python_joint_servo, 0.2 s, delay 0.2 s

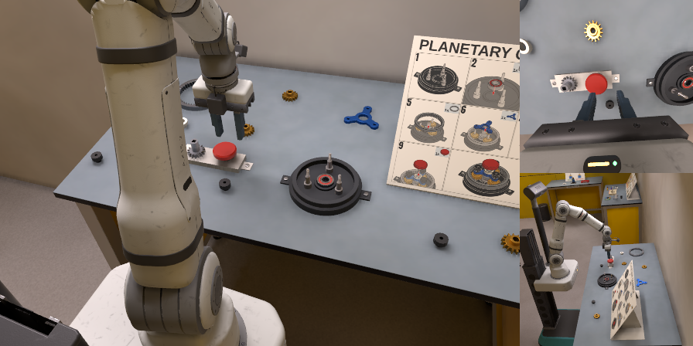R joints -17 13 121 -1 46 13, 462 120 103, 0 -1 -100, 7 -100 1, 38. Torso joints 453. Camera -187 -272 710, 64 33 -70, 39 -92 -7
arm.servo_j([-0.295, 0.226, 2.110, -0.010, 0.805, 0.228])
arm.gripper.move(0.038)
torso.move(0.453)

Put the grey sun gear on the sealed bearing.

arm.servo_j([-0.470, 0.310, 2.026, -0.001, 0.803, 0.396])
